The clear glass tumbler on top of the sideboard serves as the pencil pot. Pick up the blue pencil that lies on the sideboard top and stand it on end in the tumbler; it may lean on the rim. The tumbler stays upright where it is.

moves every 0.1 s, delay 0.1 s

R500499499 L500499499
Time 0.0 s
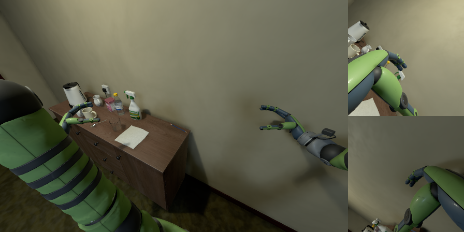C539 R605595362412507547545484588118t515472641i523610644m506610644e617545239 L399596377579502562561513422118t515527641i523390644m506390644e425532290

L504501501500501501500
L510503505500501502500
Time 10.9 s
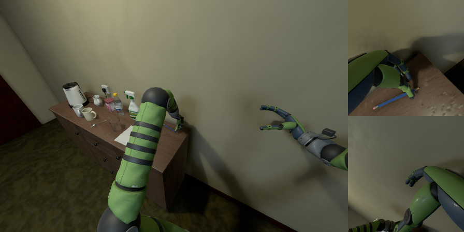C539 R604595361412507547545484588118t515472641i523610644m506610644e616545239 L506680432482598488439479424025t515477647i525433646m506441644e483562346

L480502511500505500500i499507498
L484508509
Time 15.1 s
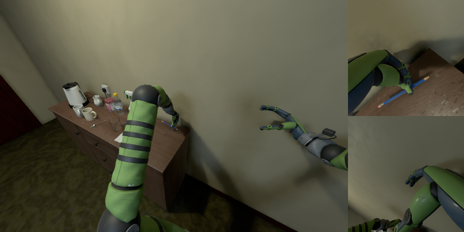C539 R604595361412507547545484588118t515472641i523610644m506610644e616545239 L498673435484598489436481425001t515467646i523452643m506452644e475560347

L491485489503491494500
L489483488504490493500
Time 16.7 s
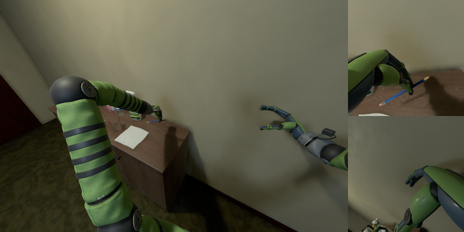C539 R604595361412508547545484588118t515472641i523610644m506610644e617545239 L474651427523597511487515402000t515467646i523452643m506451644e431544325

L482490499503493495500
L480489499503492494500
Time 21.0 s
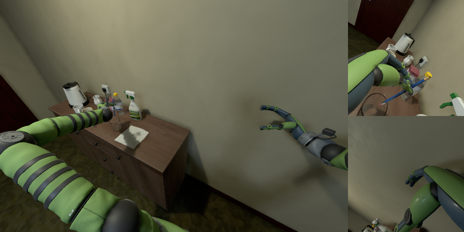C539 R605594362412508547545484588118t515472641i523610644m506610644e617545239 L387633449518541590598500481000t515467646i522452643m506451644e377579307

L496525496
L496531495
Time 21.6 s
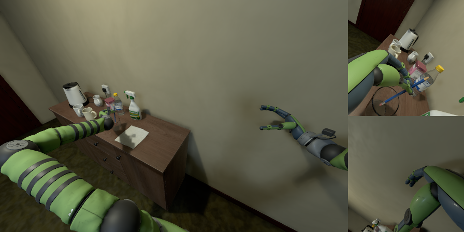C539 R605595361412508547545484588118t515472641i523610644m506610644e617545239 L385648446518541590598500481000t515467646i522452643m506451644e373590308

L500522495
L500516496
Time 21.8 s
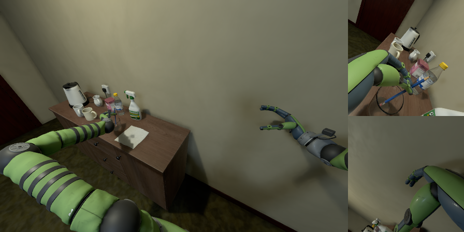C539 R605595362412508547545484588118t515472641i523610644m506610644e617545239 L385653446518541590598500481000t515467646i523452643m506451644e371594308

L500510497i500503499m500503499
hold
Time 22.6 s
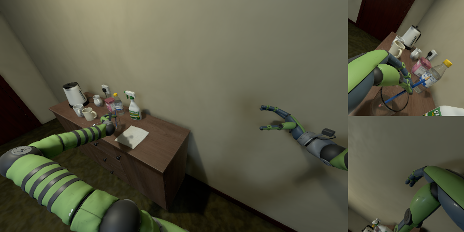C539 R605595362412508547545484588118t515472641i523610644m506610644e617545239 L385657445518541590598500481000t515466646i523453642m506452645e370599309

L500499496t500501500i500498500m500499499
L500498496t500502500i500497500m500498499
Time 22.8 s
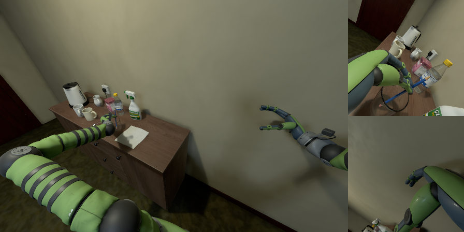C539 R605595362412508547545484588118t515472641i523610644m506610644e617545239 L385657445518541590598500481000t516466646i523452643m506451645e370599308

L500496494t500504500i500497500m500498499
L499492491t500504500i500496500m500495500
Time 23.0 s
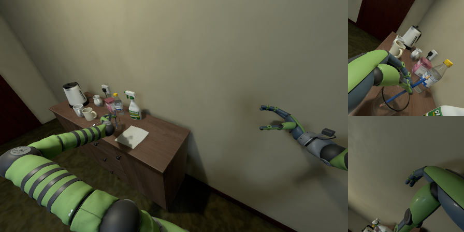C539 R605595362412508547545484588118t515472641i523610644m506610644e617545239 L385657445518541590598500481002t516467646i523450643m506450644e370599308

L498488484497500501500t500510501i500491501m500491500
L496483477494500501500t499514501i500486501m500487500
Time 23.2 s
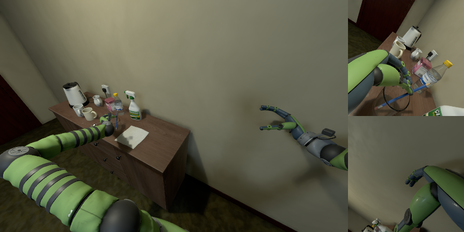C539 R605595361412508547545484588118t515472641i523610644m506610644e617545239 L384656443518541590598500481007t516469646i523447643m506447644e370598307

L495477470489500502500t499517500i500483501m500485500
L494471465485500503500t500518499i500482501m500484500e524432478
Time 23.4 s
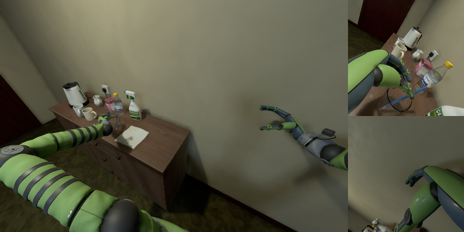C539 R605595361412508547545484588118t515472641i523610644m506610644e617545239 L384654439517545588598500481026t515479647i523437643m506438644e370593305

L494465462481500504500t500518498i500483500m500483499e537419477
L494461460480500504500t500518498i500483500m500483500
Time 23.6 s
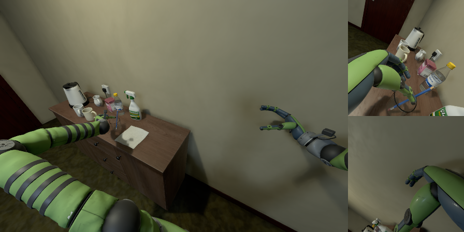C539 R605595361412508547545484588118t515472641i523610644m506610644e617545239 L382649433516553583598500481049t515491646i523425644m506427644e373582301

L494461462481500503500t500517497i500483500m500483500
L496463467484500503500t500515500i500483500m500483500
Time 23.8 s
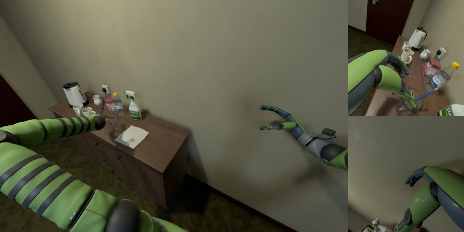C539 R605594362412508547545484588118t515472641i523610644m506610644e617545239 L381643426515562577598500481072t515502645i523414644m506416644e381567297

L497470474487500502500t500514500i500483500m500483500e564439495
L498476480491500502500t500515498i500484500m500484500e561452502
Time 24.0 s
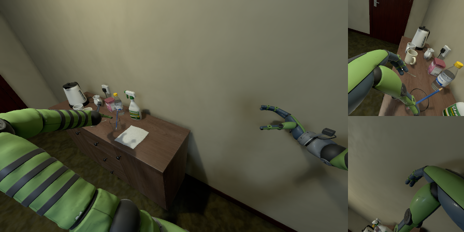C539 R605594362412507547545484588118t515472641i523610644m506610644e617545239 L380638420514569571598500481092t515511645i523403644m506404644e391554294

L498484487494500501500t500515495m500488499e544469504
Le525484504
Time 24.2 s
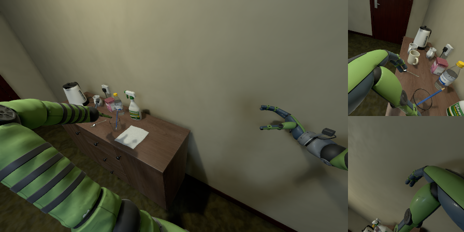C539 R605595362412507547545484588118t515472641i523610644m506610644e617545239 L379634417513573567598500481113t515520644i523392644m506394644e402545294

hold
hold
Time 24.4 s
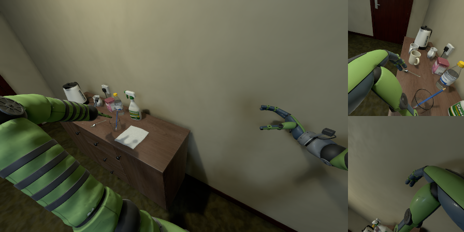C539 R604595362412508547545484588118t515472641i523610644m506610644e617545239 L379633416513574566598500481118t515527641i523390644m506390643e407541294

hold
hold
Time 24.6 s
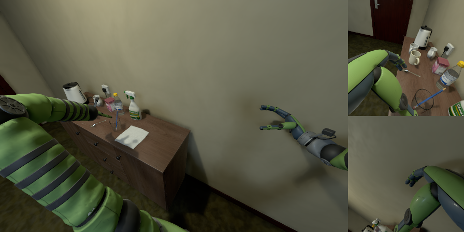C539 R605595362412508547545484588118t515472641i523610644m506610644e617545239 L379633416513574566598500481118t515528641i523390644m506389643e408541294

hold
hold
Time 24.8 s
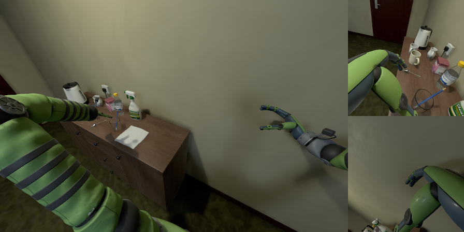C539 R605595362412508547545484588118t515472641i523610644m506610644e617545239 L379633416513574566598500481118t515528641i523390644m506389643e408541294

hold
hold
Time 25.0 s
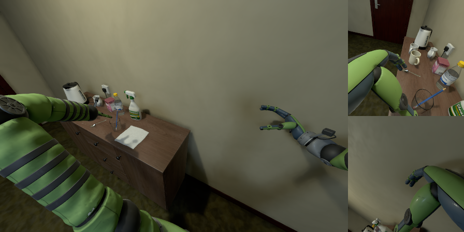C539 R605595362412508547545484588118t515472641i523610644m506610644e617545239 L379633416513574566598500481118t515528641i523390644m506389643e408541294

hold
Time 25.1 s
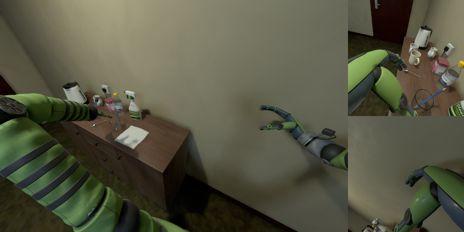C539 R605595362412508547545484588118t515472641i523610644m506610644e617545239 L379633416513574566598500481118t515528641i523390644m506389643e408541294

hold
hold
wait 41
done
